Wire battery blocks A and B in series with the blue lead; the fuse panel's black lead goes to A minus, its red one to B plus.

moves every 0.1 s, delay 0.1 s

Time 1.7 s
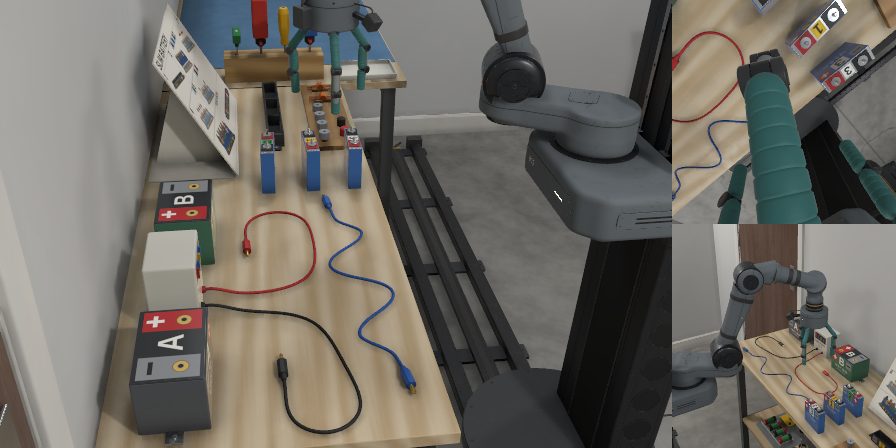C532 R501635577500600500487500599128e558550568

R500518500e501520500
R500513500e501519500
R500506500e501511500
hold
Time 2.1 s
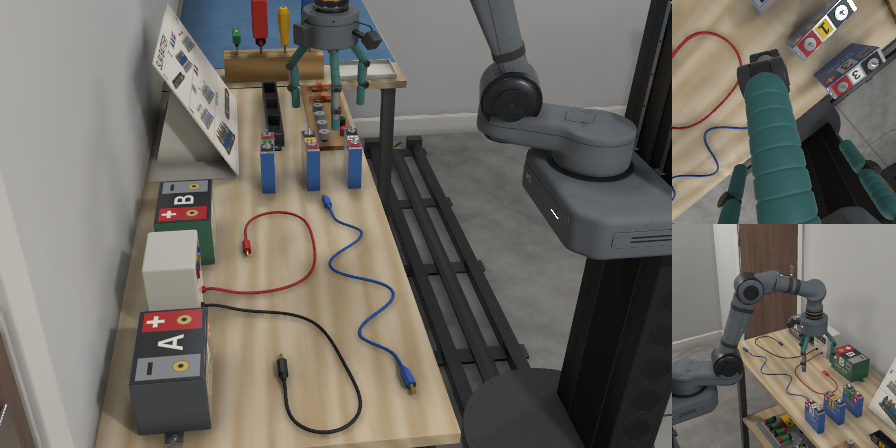C532 R501642577499600500487500599128e559559568

hold
hold
hold
R501507497503497499460
R501513494506494498460
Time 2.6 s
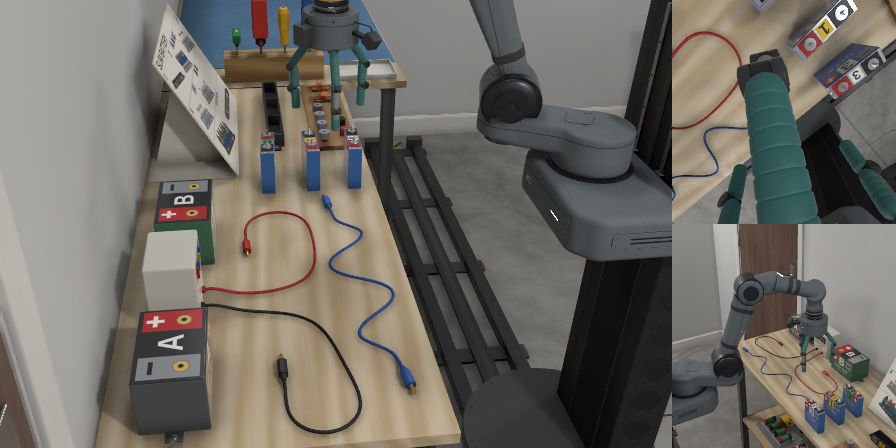C532 R501642577499600500487500599128e559559568

R500516492509490497460
R501516492511487496500
R501515493513486496500
R501515493513486496460
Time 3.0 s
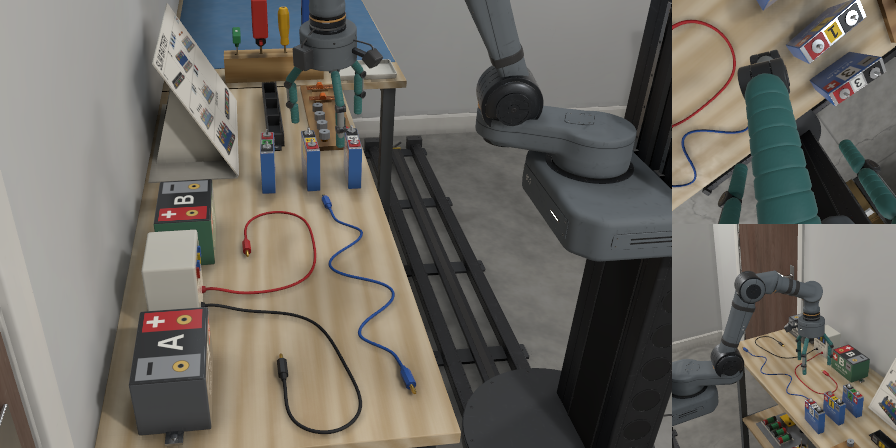C532 R501648574503599512473489596124e556560563

R501515492513486495460
R501515492513487495460
R501516493513487496460
R501516493512486496460
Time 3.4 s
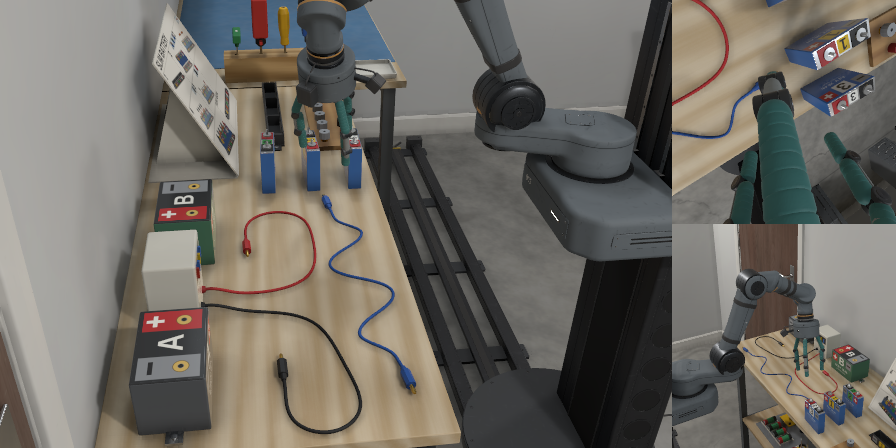C532 R502655571505594533453473584091e551562554

R501515493512486496460
R501516493512486496460
R501516493513486495500
R501516494513486495500
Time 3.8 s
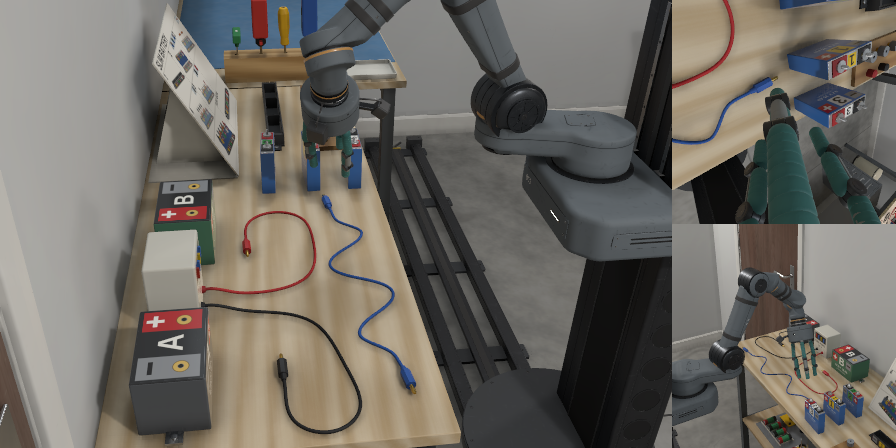C532 R502662568502586551435463566055e546564544

R501516495512486496500
R501516496512487496500
R501517497512487496500
R501518498512486496500
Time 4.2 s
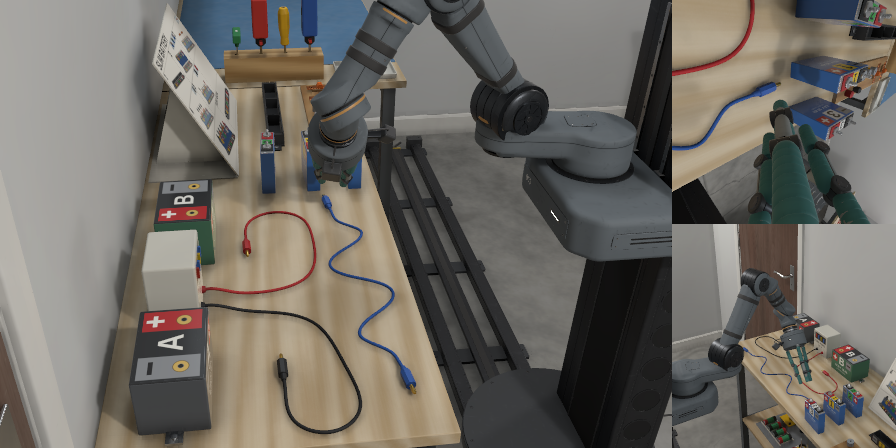C532 R503669565496575566421457543033e540570533

R500517500512486495500
R500516503512487495500
R499515506511488496500
R499513507508491498500
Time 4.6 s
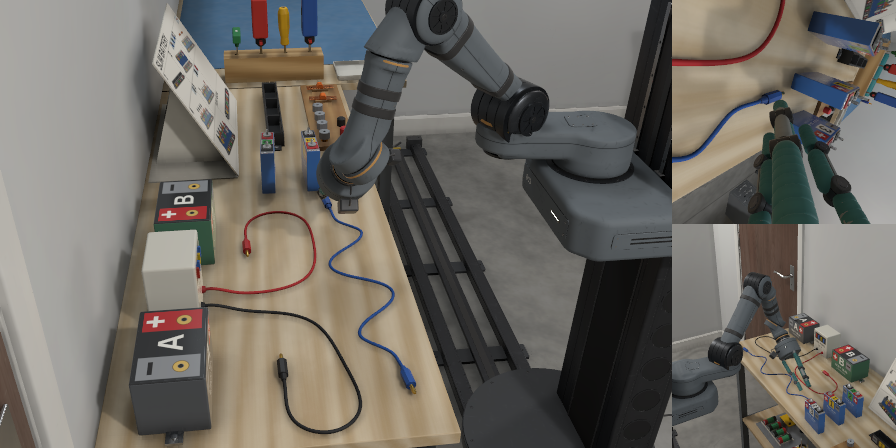C532 R503677566486562577411457517033e535578522

R499507505504495499500
R500502502
hold
R500500500
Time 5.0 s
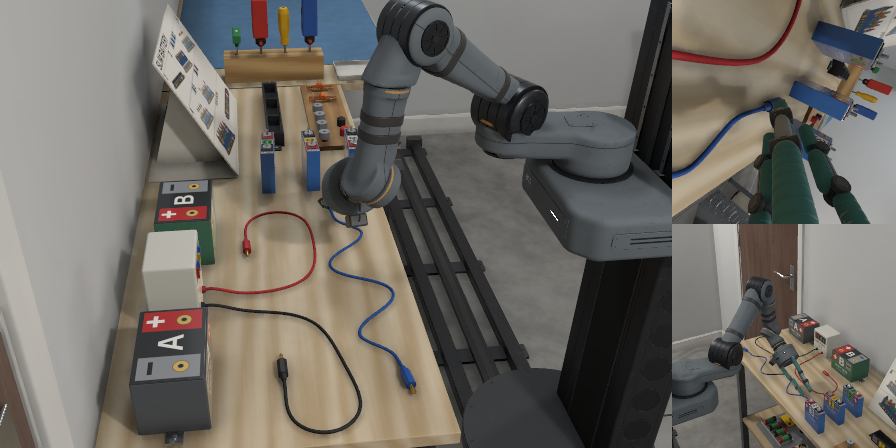C532 R502681568480555581409458506033e532583518

R499501502
R496505509499501500500
R494510516
R494513515
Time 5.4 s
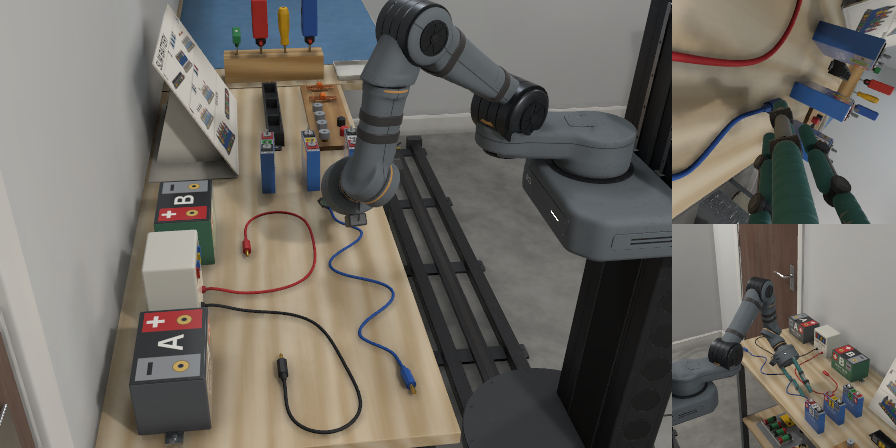C532 R502681569480556580409458506033e531584519

R497513509
R499510504
R500506502
R500504501
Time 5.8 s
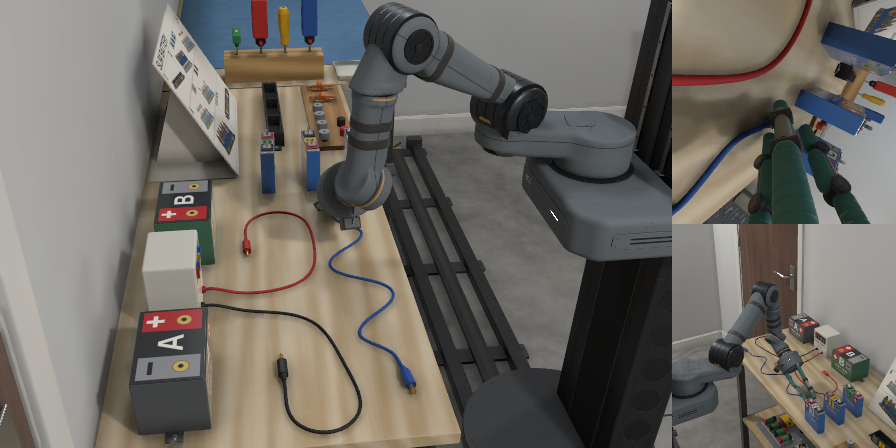C532 R500687574480556580409459507033e528588522

R499504501500500500490
R499504501500500499490
R499505501499500499490
R500504501499500500471
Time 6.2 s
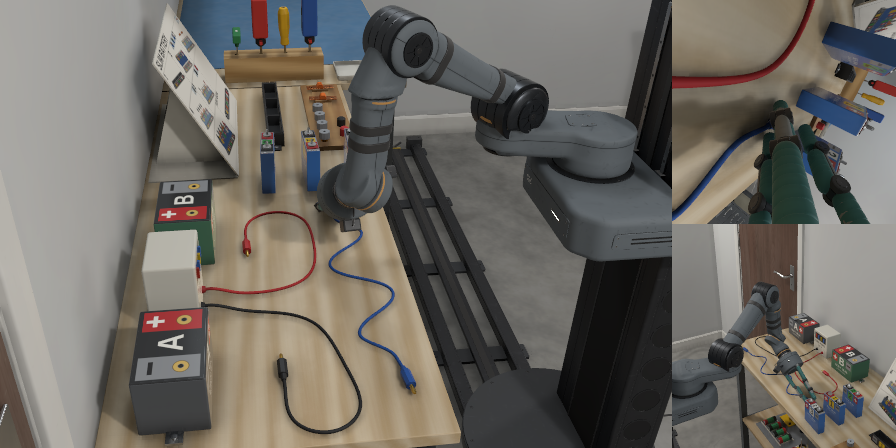C532 R500687574480556581409458507029e527589521

hold
hold
hold
hold
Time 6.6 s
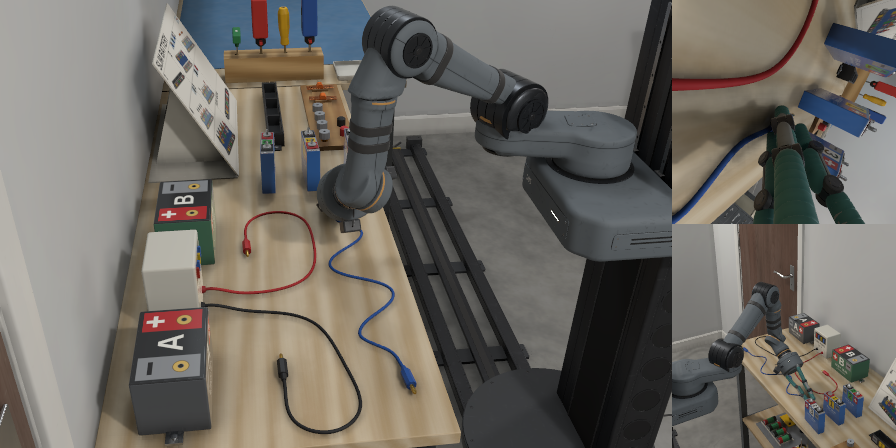C532 R500688574480556580409458507020e527589521

R499494501498502501500
R498486500495504502500
R495480499491507504500
R491477497488509506500
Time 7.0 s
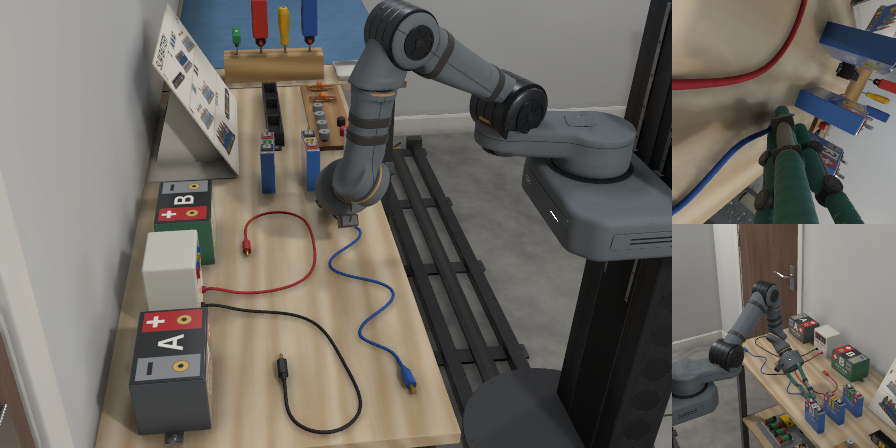C532 R500685574482559579410457511019e529585524

R486478496486510507500
R482482495485511507500
R480484494486511507500
R478486493486510508500
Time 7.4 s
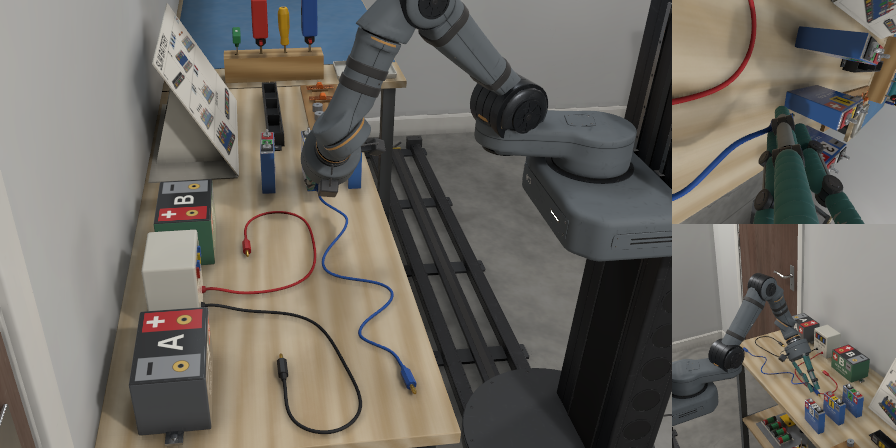C532 R494676572487573567418454533019e535574535

R478487493486510508500
R478488494486510507500
R477489494486510507500
R477489494486510508500
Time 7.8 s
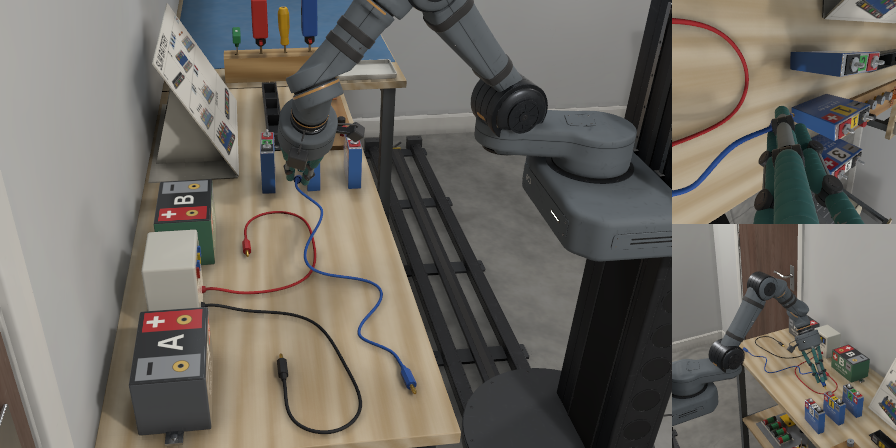C532 R485670569488584553430455556019e537570542

R478489493486511508500
R478489493485511507500
R477489494485510507500
R477490494486510508500
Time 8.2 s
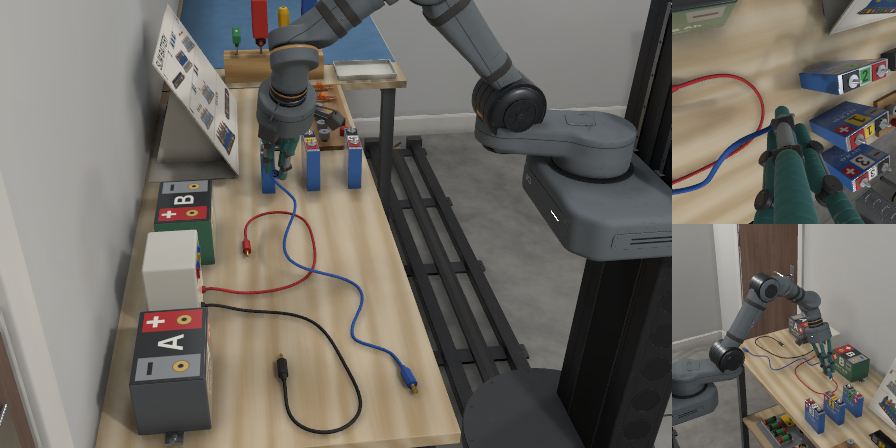C532 R475665566485592536446462575019e537570548

R478490493486510508500
R478489493485510508500
R478489494485510508500
R478489494485510507500
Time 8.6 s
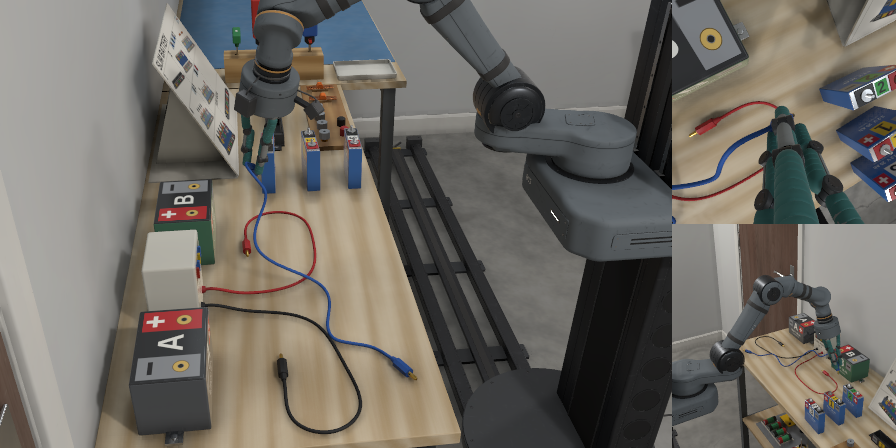C532 R465660563479596518462475589019e536570554

R478489493486511507500
R478490493486511508500
R478491492486510508500
R478490493485510508500
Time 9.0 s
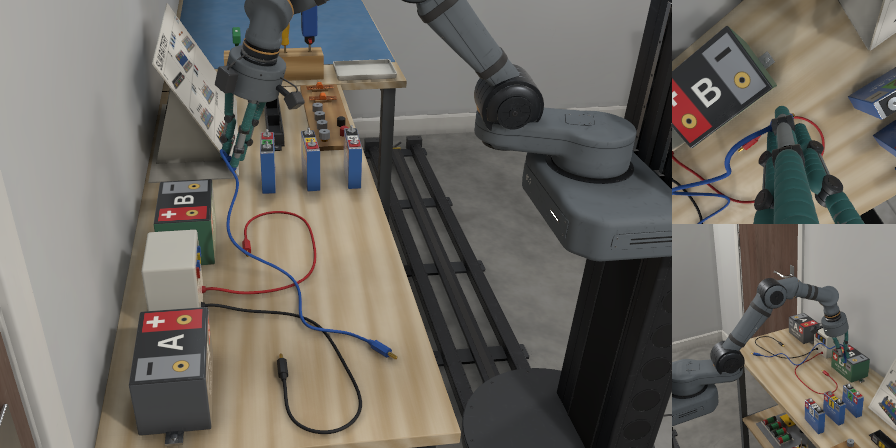C532 R455655560470595502479492598019e534571559

R477492493485511508500
R478494493485511508500
R480499493485510508500
R484504495486509507500
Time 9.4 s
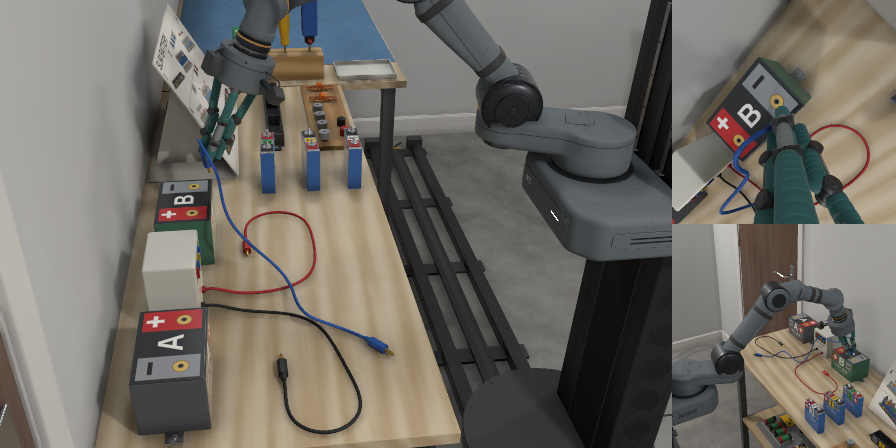C532 R445652557459590487495513599019e533573563

R491508497490507505500
R497509499493505504500
hold
hold
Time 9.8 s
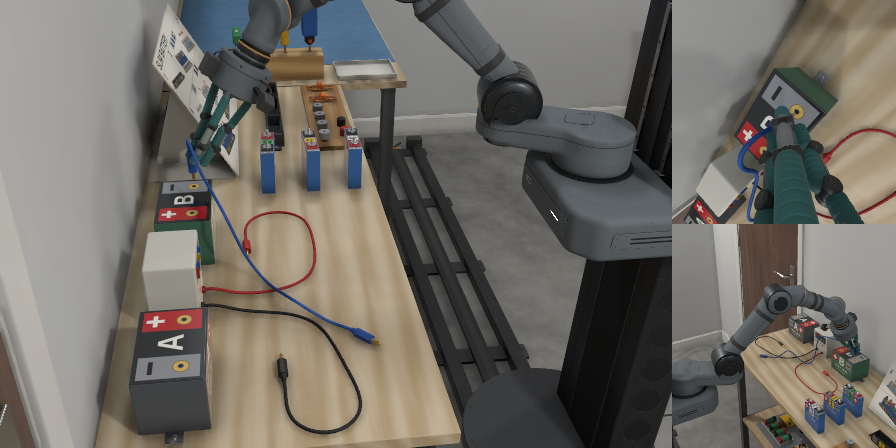C532 R440654555449583478505528596019e533574567

hold
hold
hold
hold
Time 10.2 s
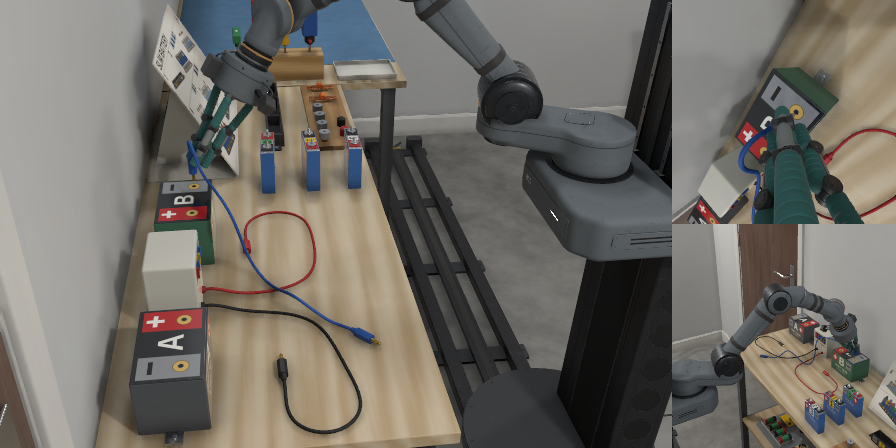C532 R440655556449583477505529596019e534573567

hold
hold
R500501500
R500503500
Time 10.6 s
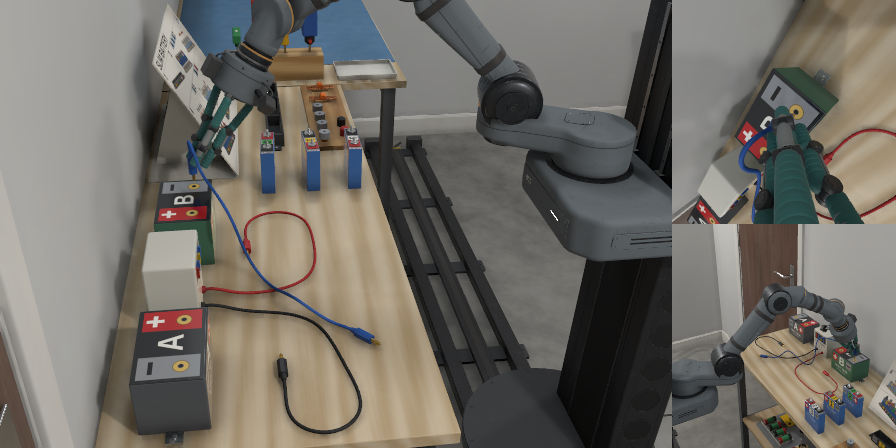C532 R440655556449583477505529596019e533573567

R500505500499500501500
R500506500
R500506501
R500506500
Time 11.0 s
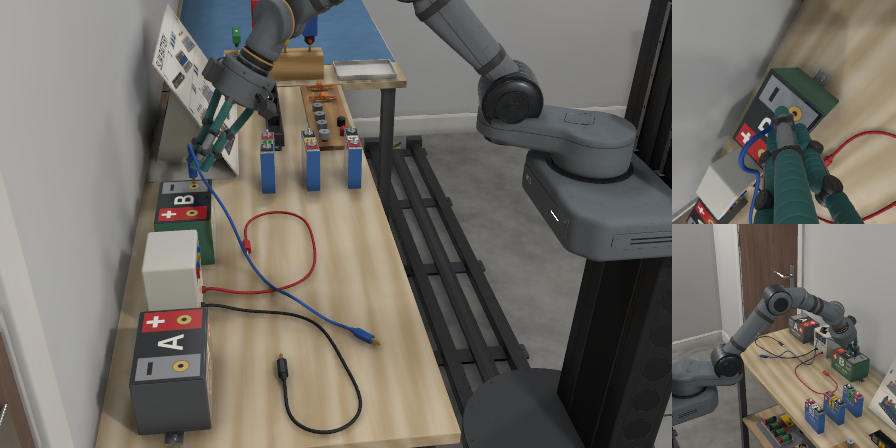C532 R440657556448582477505530595019e533574568

R501506499
R501505500
R501506500
R501507500
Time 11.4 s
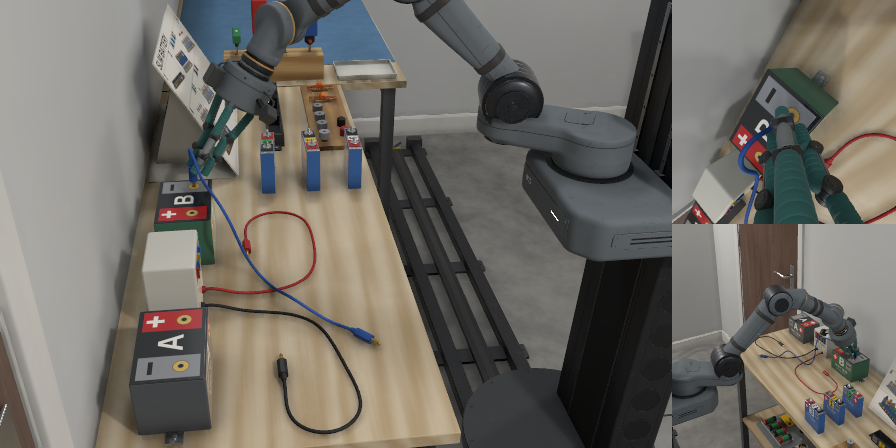C532 R440659556447582477504530595019e533574568

R501508500
R501509500
R501509500
R501511500
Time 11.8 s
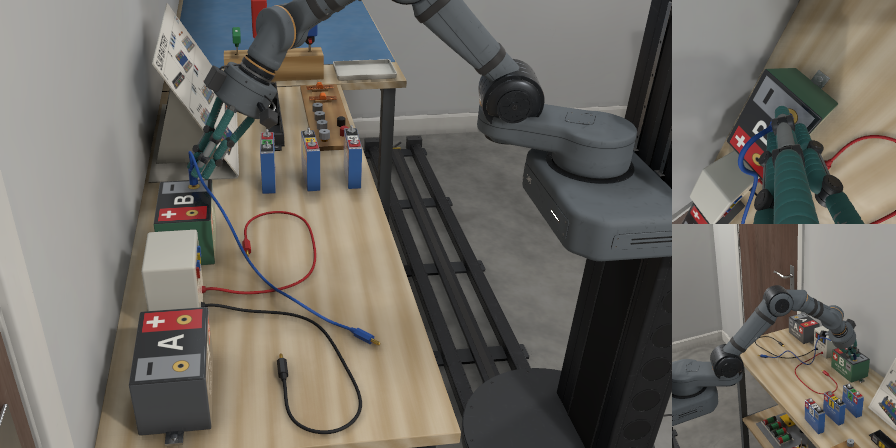C532 R440660556447581477504530595019e532575569

R501513500
R501515500
R501517500
R501518500
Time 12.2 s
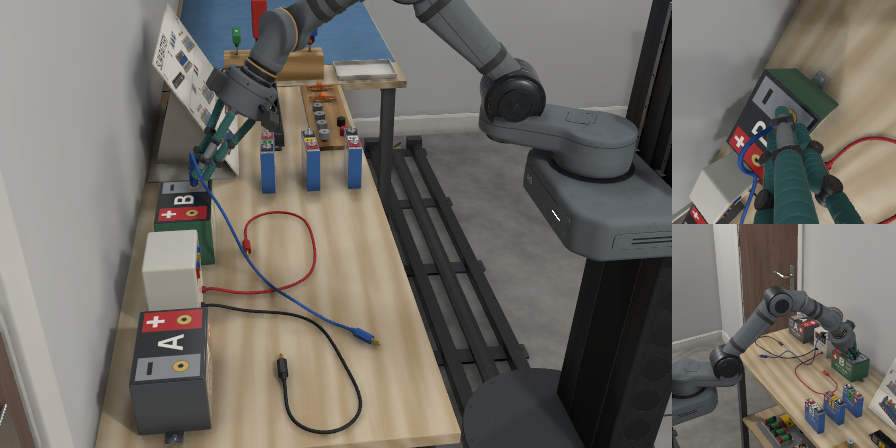C532 R440661556446581477504530595019e532575569

R502517500
R502520500
R503522500
R497503500500500499500
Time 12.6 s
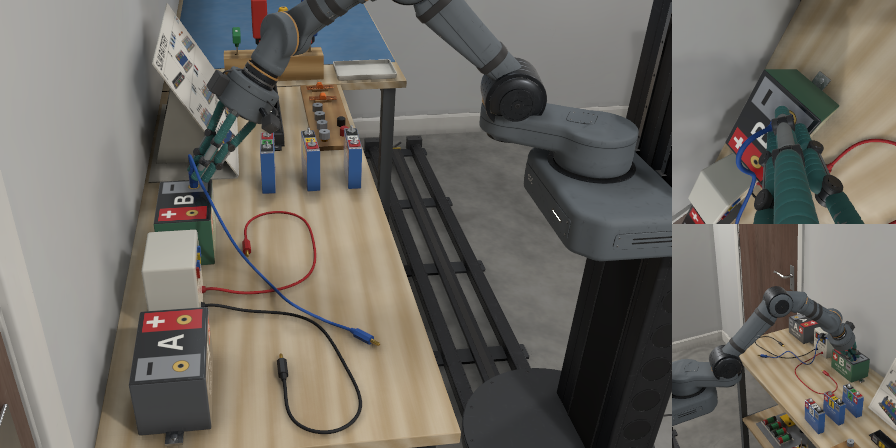C532 R440662556444580476503531595019e532576569

hold
hold
hold
hold
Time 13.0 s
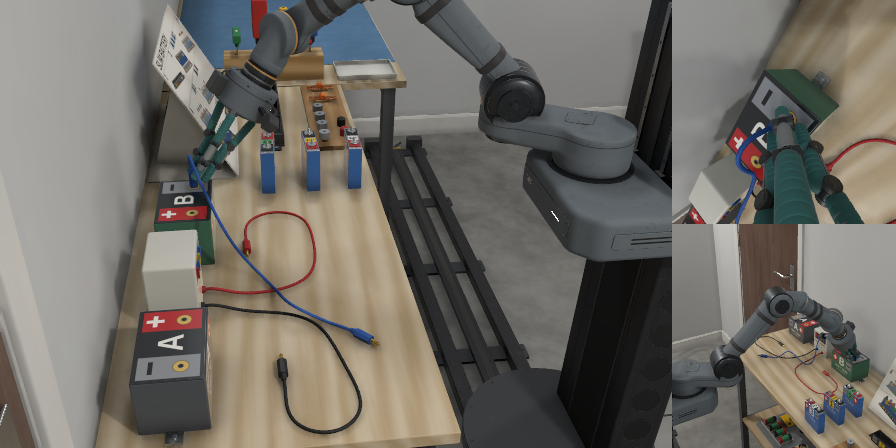C532 R440662556445580476504531595019e532576569

hold
R498500500
R498497500
hold
hold
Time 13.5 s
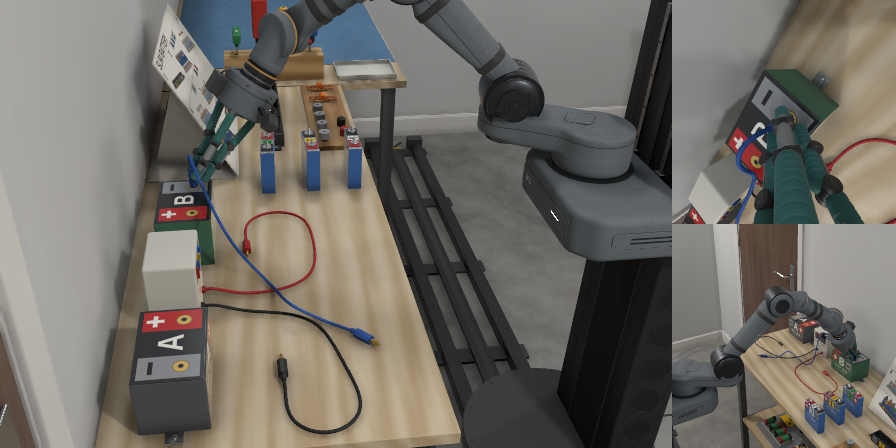C532 R440662556446581476504530595019e533575569

R500500500500500500500
hold
hold
hold
R500500500500500500510
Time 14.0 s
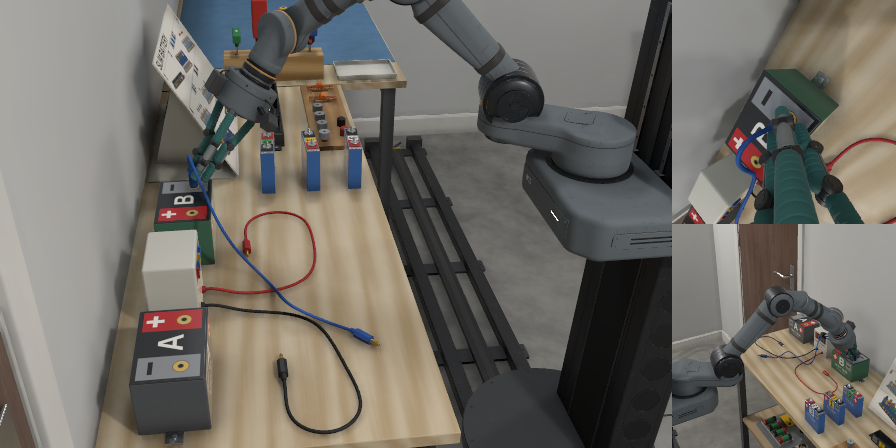C532 R440662556446581477504530595019e532575569

R500500500500500500508
hold
hold
R501500500500500500505
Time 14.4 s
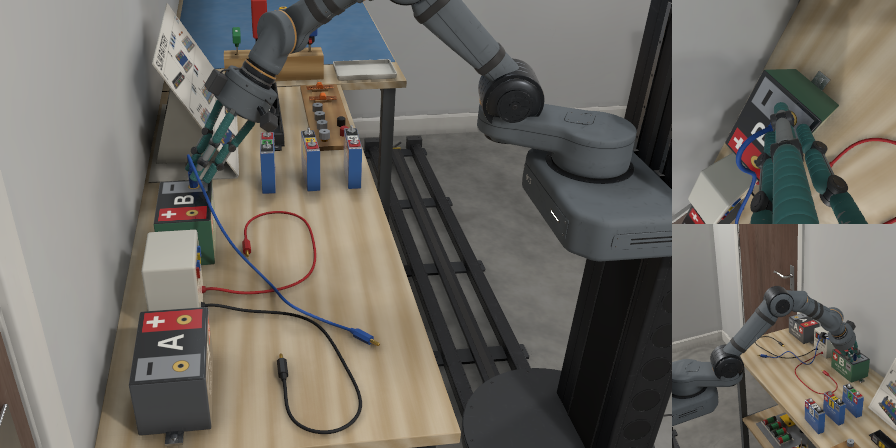C532 R440662556446581477504530595027e532575569

R502495501
R504488502500500501500
R512483500499497500500
R521480497498494497500
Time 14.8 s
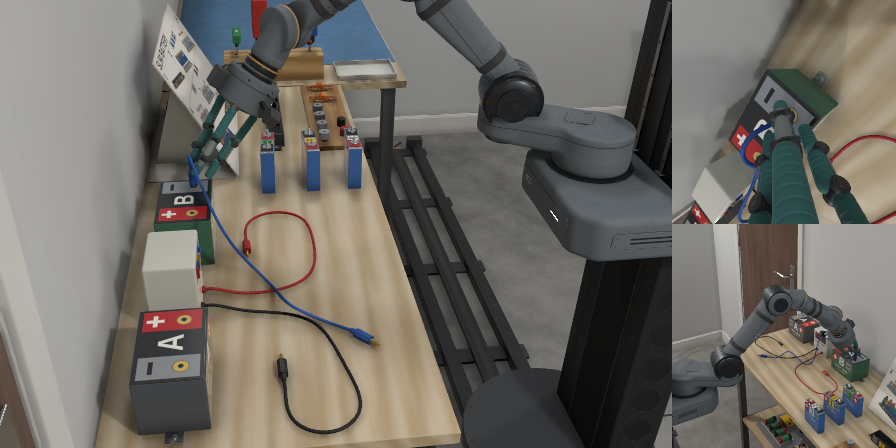C532 R441658556446580476503530595032e534574569

R528486488496490494500
R531495477495487492500
R530503469495485491500
R529508467495485490500
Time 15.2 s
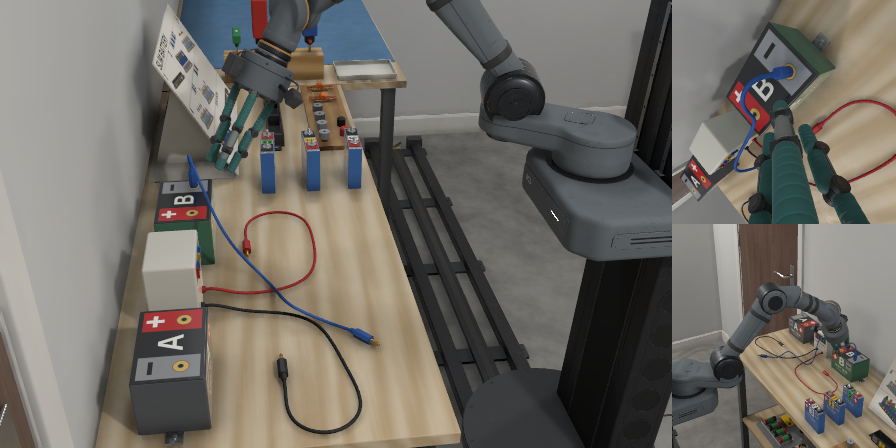C532 R454654549457583464491536593032e539570571

R528511466495485490500
R528511465495485491500
R528511465495485491500
R528511466495485491500
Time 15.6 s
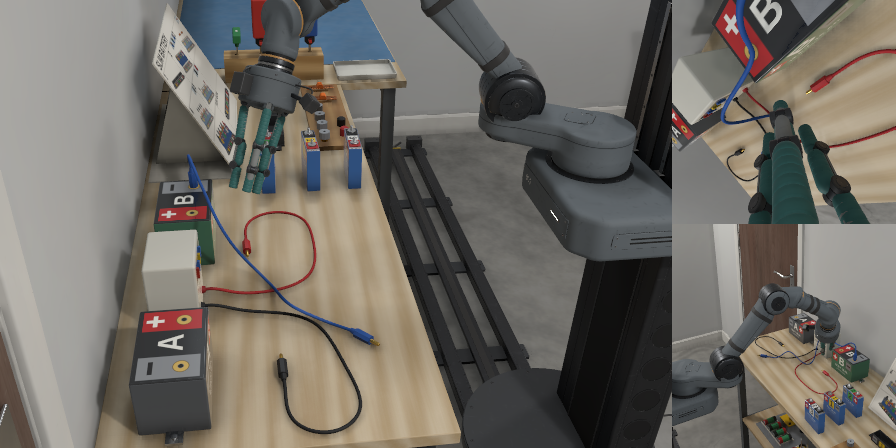C532 R466658534478584451477544587032e537572569

R527511466494485491500
R526511467494486491500
R527512467495486491500
R527511466495485491500
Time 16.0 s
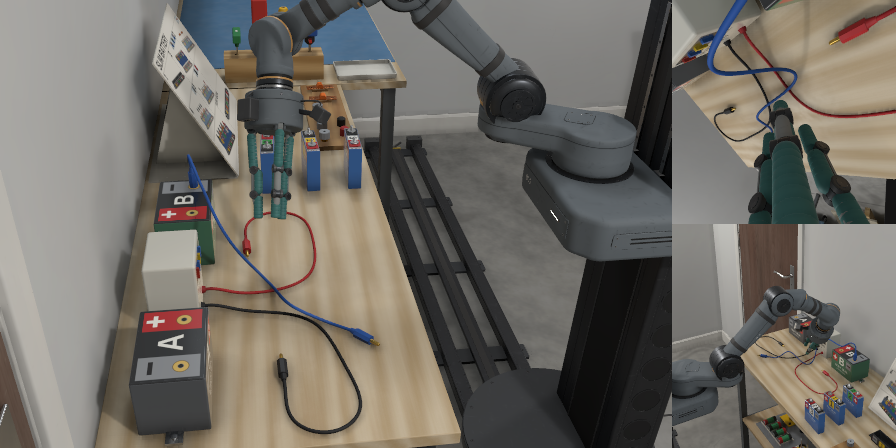C532 R478663520501581442465555576032e531577565

R526511465495485492500
R527511466495486492500
R527511466495486491500
R527511466495486491500
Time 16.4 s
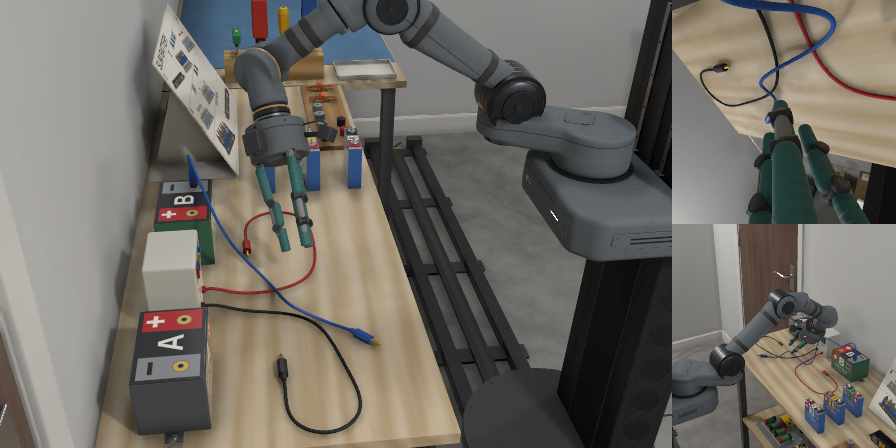C532 R490667504525575439457565563032e524584557

R526512466495486491500
R526513466495486492500
R526515468495486492500
R525518470495486491500
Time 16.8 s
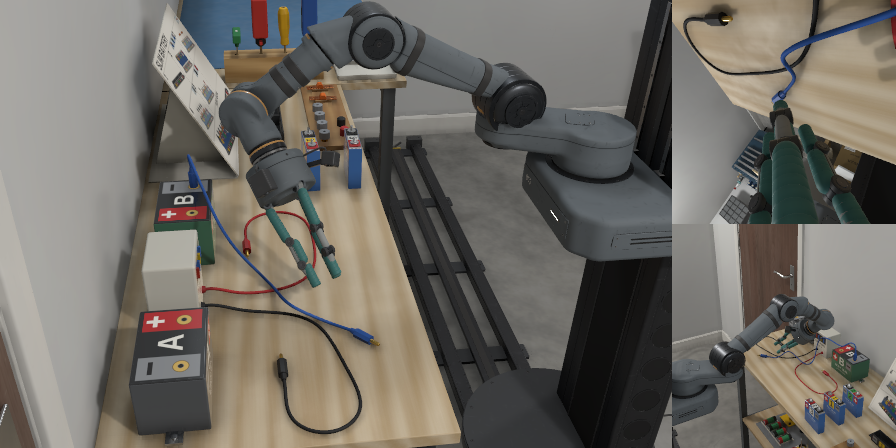C532 R501673489547566442454575548032e518595546

R519519477495487492500
R513518485496490494500
R507511493498494496500
R503504498499498499500
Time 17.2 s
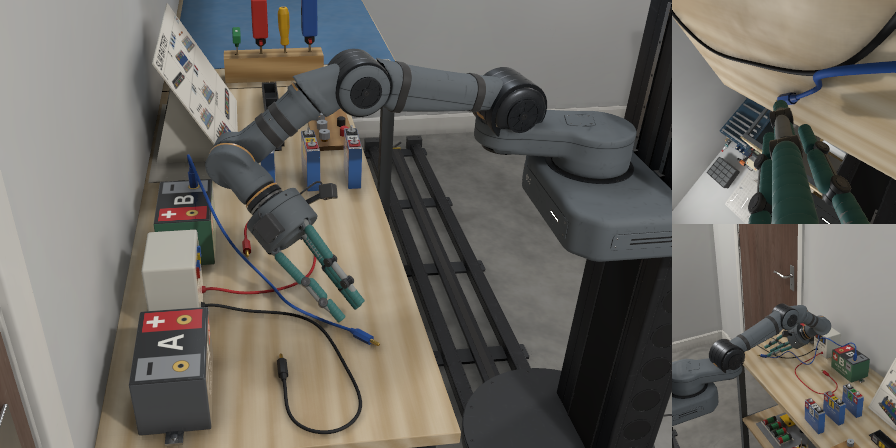C532 R509681480564557448455582535032e512610534

hold
hold
hold
hold
R502504493501501499500
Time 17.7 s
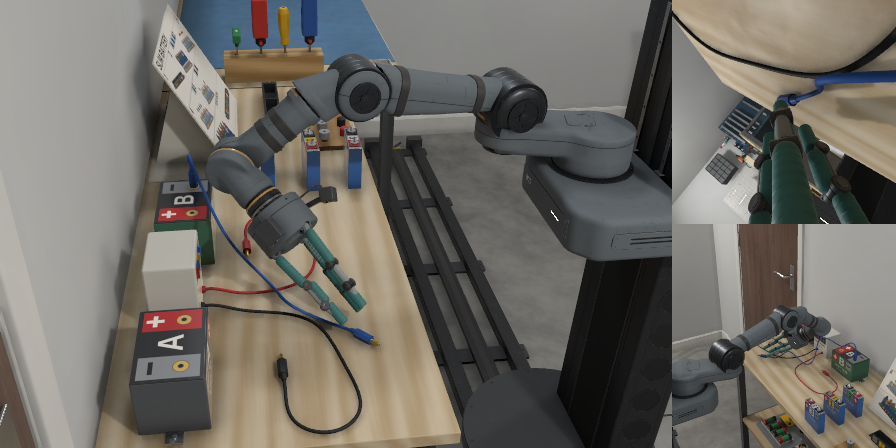C532 R509681480564556448455583534032e512612533

R505508487
R506512488
R505512494
R503509497
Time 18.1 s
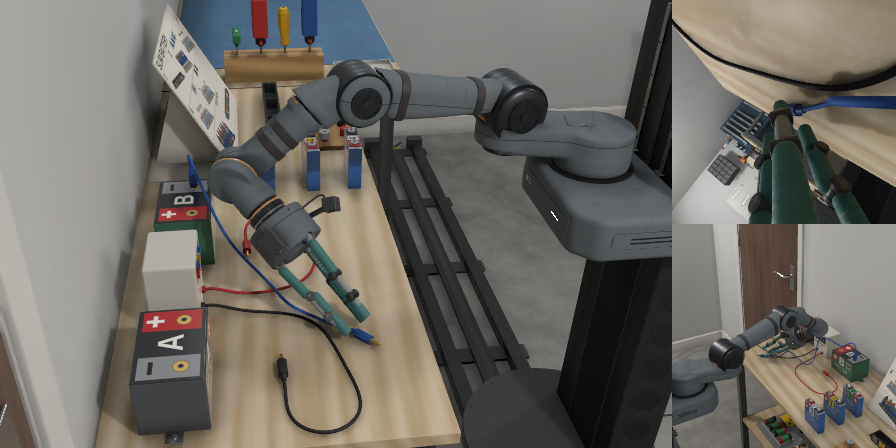C532 R511684476565556448456583535032e512614531

R502507498
R501505499
R501504500500500500468
R501505500
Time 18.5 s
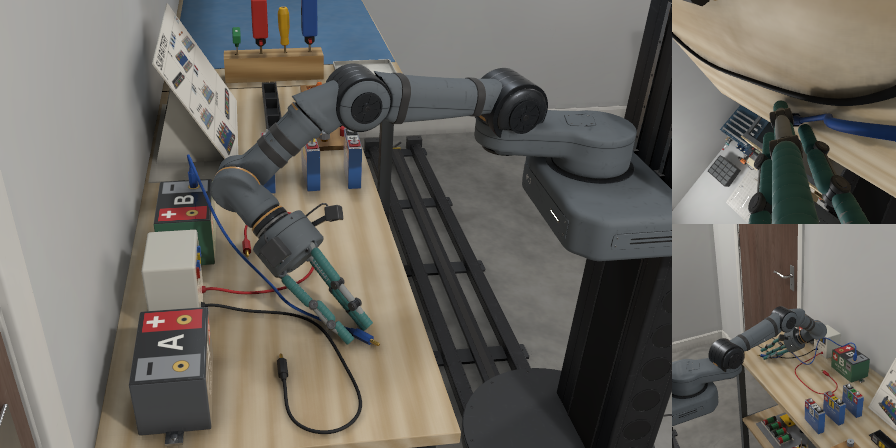C532 R512687476564556448456583535032e512615530

hold
hold
hold
hold
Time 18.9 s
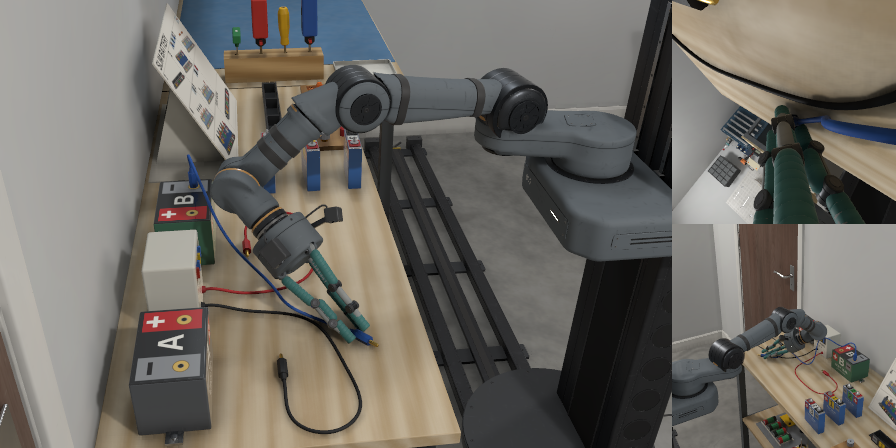C532 R511688475564556447456583535020e512616530

R502502500
hold
hold
hold
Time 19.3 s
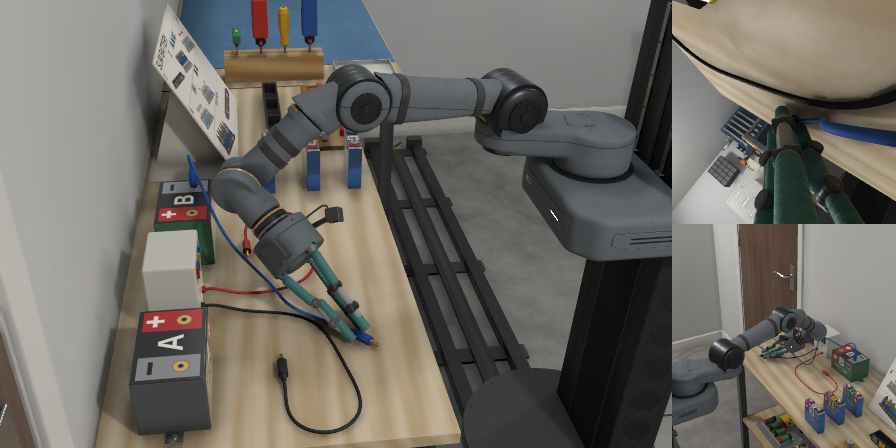C532 R512688476564556447456583535019e512615530

hold
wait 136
R500494500501499502500
R497485499502497506500
R492477498504495511500
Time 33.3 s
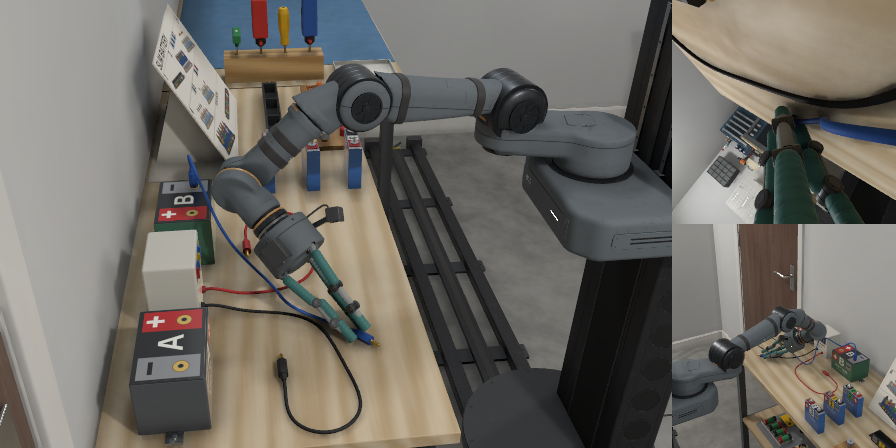C532 R512687475564557448455582535019e512614530

R487474496505494515500
R483476494505493517500
R479479493505493517500
R476482492505493517500
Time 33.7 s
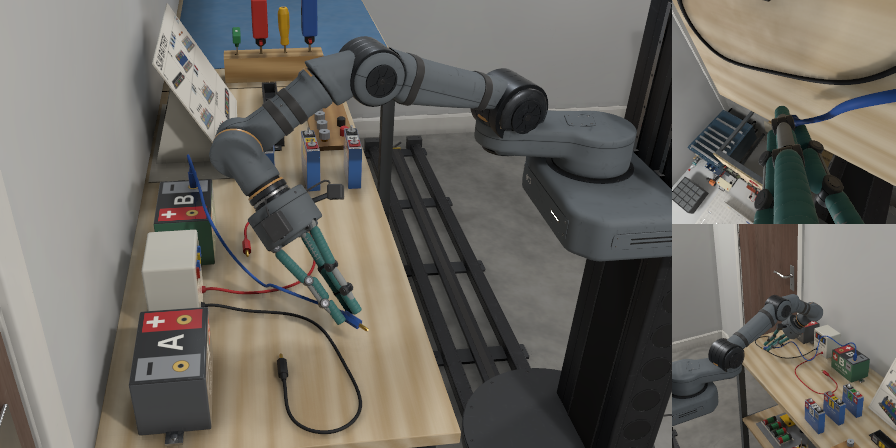C532 R507676474554573457436568536019e517602526

R474484492506493517500
R474486491506493517500
R473487491505493517500
R473487492505493517500
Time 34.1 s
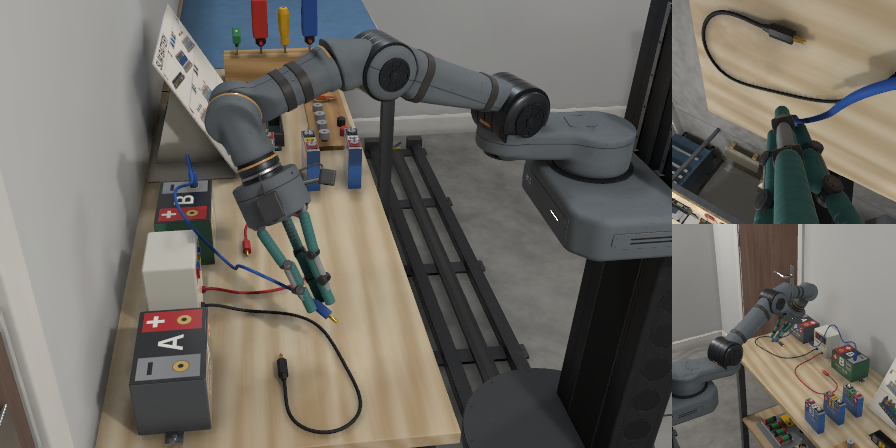C532 R496669470537587469418547533019e520598519

R473488492505493517500
R474488491505493518500
R474487491506493518500
R473487492506493518500
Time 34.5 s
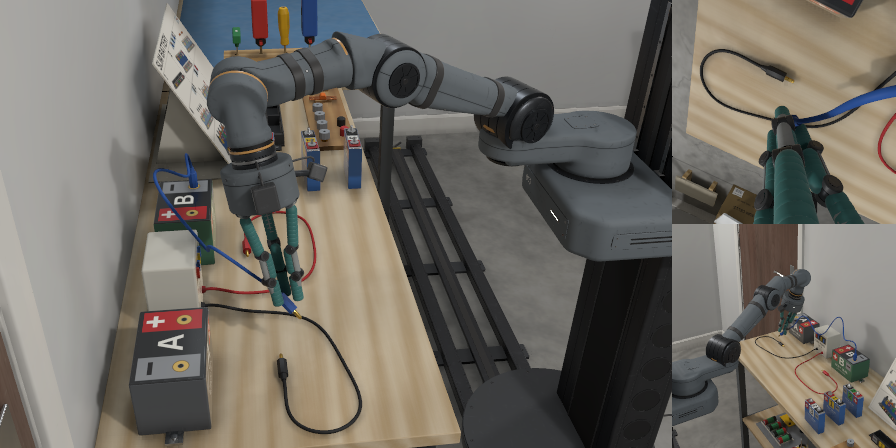C532 R484664467516596479406522526019e523596511

R473488492505493517500
R473488492505493517500
R473487493505493518500
R473488491505492518500e508501492
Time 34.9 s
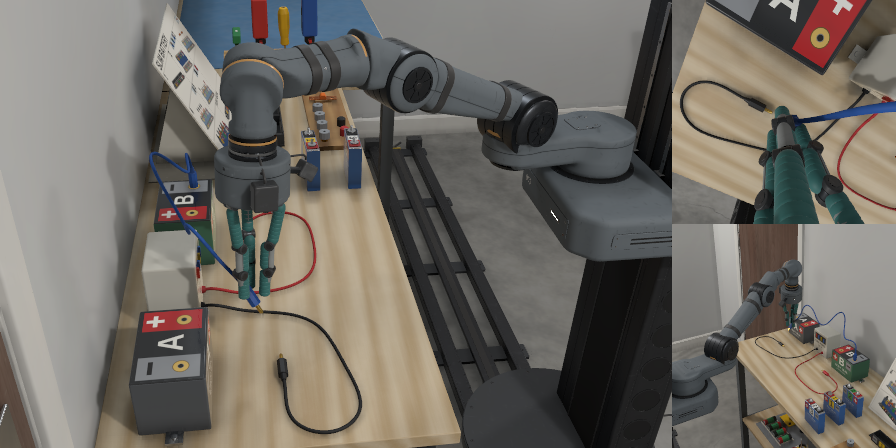C532 R473658464493599488401495516019e527596504

R473488492505493517500
R473490492505493517500
R474493491505493518500
R477498493506493518500
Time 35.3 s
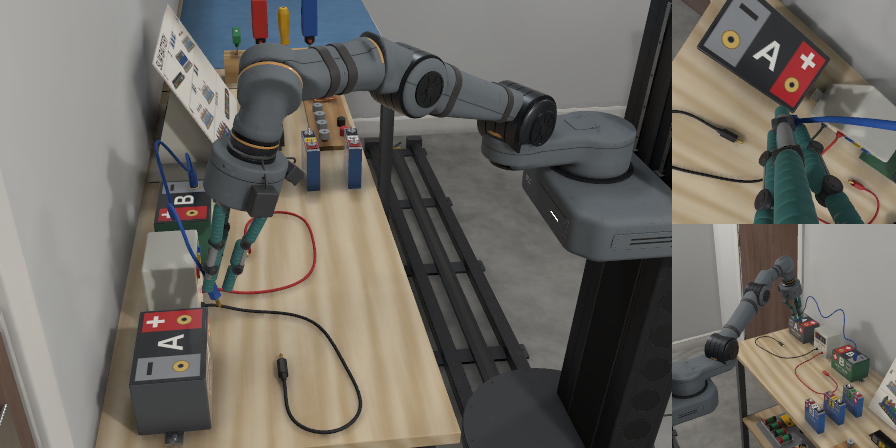C532 R461653460468595494405469504019e530596500

R482504495505493517500
R490508497503495513500
R498508500502497508500
R501506500501498503500
